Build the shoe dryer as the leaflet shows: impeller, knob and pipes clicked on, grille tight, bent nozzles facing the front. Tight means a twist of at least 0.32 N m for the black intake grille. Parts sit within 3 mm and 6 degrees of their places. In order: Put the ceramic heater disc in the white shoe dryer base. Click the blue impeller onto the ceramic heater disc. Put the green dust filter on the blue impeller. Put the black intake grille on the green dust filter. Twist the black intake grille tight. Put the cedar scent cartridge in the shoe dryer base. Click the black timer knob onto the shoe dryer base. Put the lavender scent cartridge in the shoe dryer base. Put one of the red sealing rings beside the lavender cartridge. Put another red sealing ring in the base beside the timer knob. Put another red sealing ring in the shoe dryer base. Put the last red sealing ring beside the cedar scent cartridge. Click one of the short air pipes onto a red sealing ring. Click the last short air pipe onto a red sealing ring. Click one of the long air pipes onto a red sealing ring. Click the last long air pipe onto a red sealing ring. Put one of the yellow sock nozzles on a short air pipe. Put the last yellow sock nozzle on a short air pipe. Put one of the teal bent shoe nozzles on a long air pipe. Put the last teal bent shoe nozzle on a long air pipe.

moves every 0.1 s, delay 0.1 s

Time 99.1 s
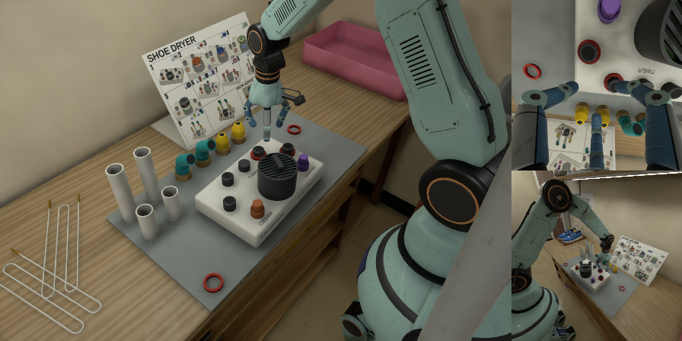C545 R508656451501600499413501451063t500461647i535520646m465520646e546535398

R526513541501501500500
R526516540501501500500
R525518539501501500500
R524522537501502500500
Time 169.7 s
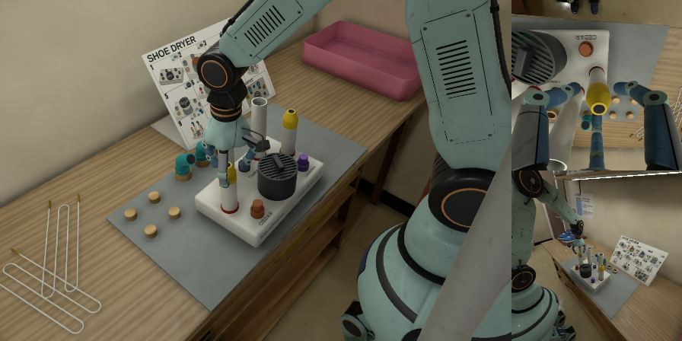C545 R485642394499600499408499462060t500463647i533519646m467519646e546523370

R496456509500499499500
R492457518500498499500
R486469531500496499500
R482482541500495500500
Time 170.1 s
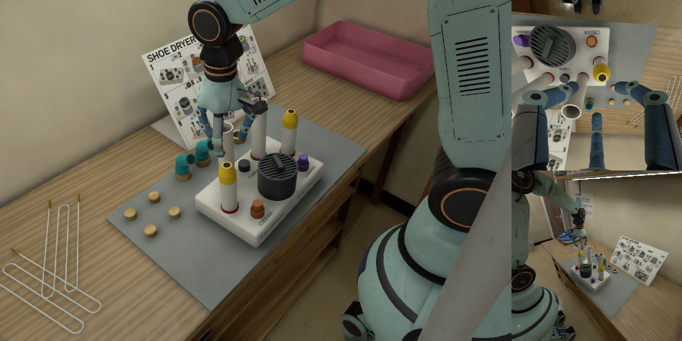C545 R482623400499600499409499460061t500461647i533520647m467520647e552520368

R479497546500495500500
R479506548500495500500
R480514547501494500500
R480519546501494500500
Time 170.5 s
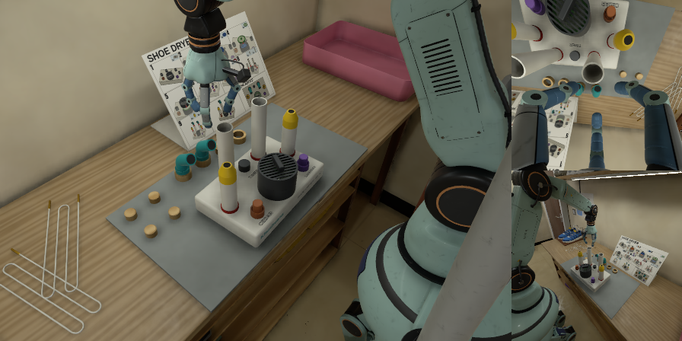C545 R473622420500600498412499452061t500461647i533520647m467520647e544526377

R481524543501495500500
R482528540501496500500
R484535536501496500500
R486540531501496501500
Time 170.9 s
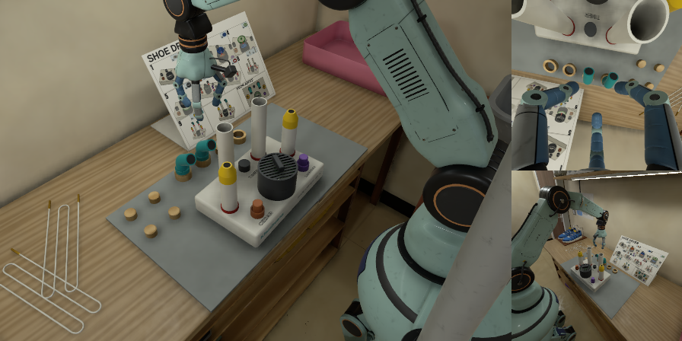C545 R465633439501600499416500446061t500461647i533520647m467520647e532539389

R489544523
R493544515501499501500
R496536508501499500500
R498525503
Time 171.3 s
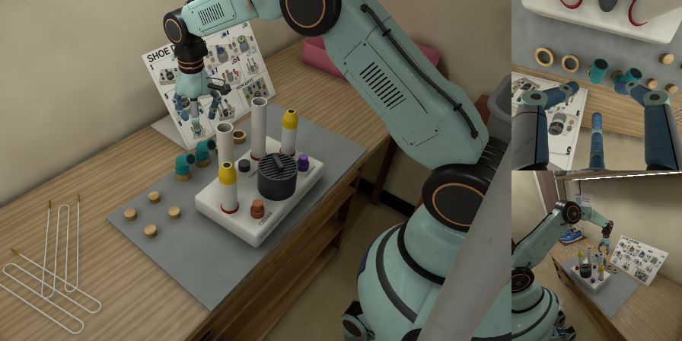C545 R461651448501600499418500443061t500461647i533520647m467520647e524552398

R500515501
R500508500
hold
hold
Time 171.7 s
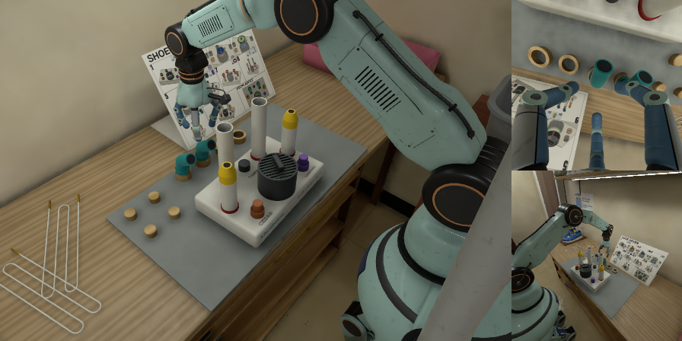C545 R461657448501600499418500443061t500461647i533520647m467520647e522556400

hold
R500507500t500505500i496497500m504497500
R500515500500499501500
R500524500t500505500i496497500m504497500
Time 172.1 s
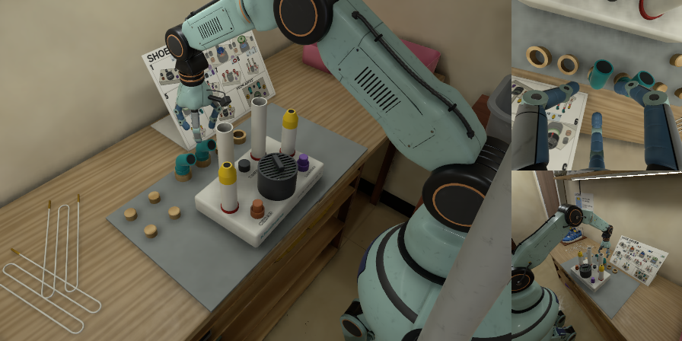C545 R461659448500600499418500443057t500464647i531518647m468518647e522557400

R501530500t500505500i496497500m504498500
R500532500t500505500i496497500m504498500
R500529500t500505500i496497500m504498500
R500520500t500505500i495498500m504498500
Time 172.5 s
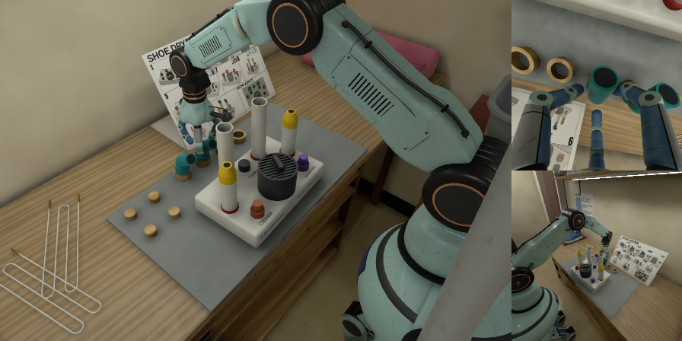C545 R461672448500600499419500442045t500470647i527515647m473516647e519562402

R500512500t500505500i495498500m504498500
R500504500t500505500i495498500m504498500
R500501500t500505500i496497500m504497500
Rt500505500i496497500m504497500
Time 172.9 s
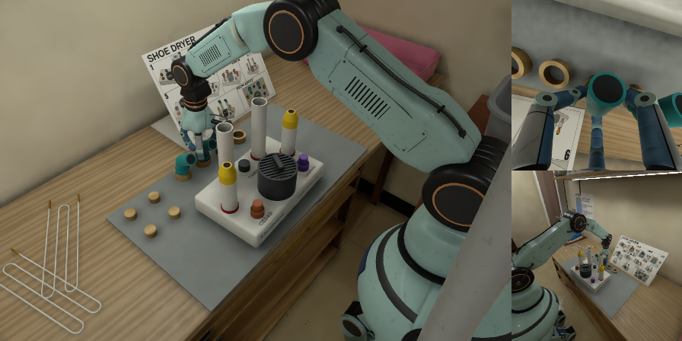C545 R461676448500600499419499442034t500476647i521513647m477513647e518565403

Rt500505500i496497500m504497500
Rt500500499i499500500m504498500
Rt500499499m504498500
R500499500t500503499i496497498m502499499
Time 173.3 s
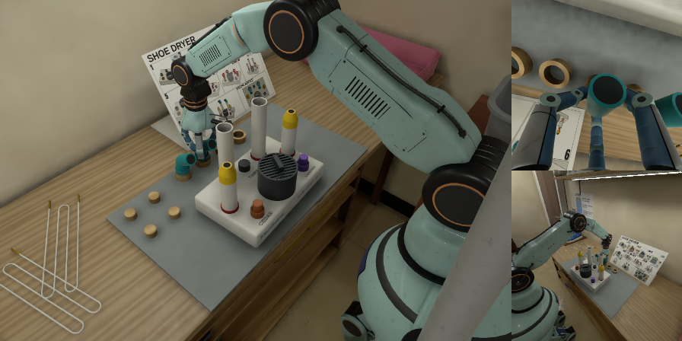C545 R461676448500600499419499442029t500478647i520512647m481511647e518565403

R500493500t500508498i491494496m506497497
R500483500t500511497i488493495m510495495
R501468500
R503456499
